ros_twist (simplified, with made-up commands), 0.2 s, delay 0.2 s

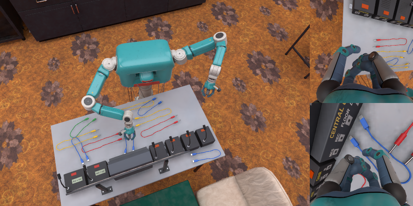R 534 -192 81, 49 -6 -87, -87 9 -49, 0, tips 0 14 99, 11 0 123, 0 -15 78, -11 0 123. L 362 414 293, 38 -17 -91, 83 -38 42, 0, tips 0 -14 99, 12 0 123, 0 15 78, -12 0 123. Base. Camera 1071 -109 1659, -46 9 -88, 16 99 1

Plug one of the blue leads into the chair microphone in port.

right_twist: {linear: {x: 0.001, y: 0.005, z: -0.006}, angular: {x: 0.00, y: 0.00, z: 0.00}}
right_gripper: {position: 0.000}
right_thumb: {thumb_x: 0.000, thumb_y: 0.000, thumb_z: 0.000}
right_index: {index_x: 0.000, index_y: 0.000, index_z: 0.000}
right_middle: {middle_x: 0.000, middle_y: 0.000, middle_z: 0.000}
right_ring: {ring_x: 0.000, ring_y: 0.000, ring_z: 0.000}
left_twist: {linear: {x: 0.000, y: 0.000, z: 0.000}, angular: {x: 0.00, y: 0.00, z: 0.00}}
left_gripper: {position: 0.000}
left_thumb: {thumb_x: 0.000, thumb_y: 0.000, thumb_z: 0.000}
left_index: {index_x: 0.000, index_y: 0.000, index_z: 0.000}
left_middle: {middle_x: 0.000, middle_y: 0.000, middle_z: 0.000}
left_ring: {ring_x: 0.000, ring_y: 0.000, ring_z: 0.000}
cmd_vel: {linear: {x: 0.000, y: 0.000}, angular: {z: 0.00}}
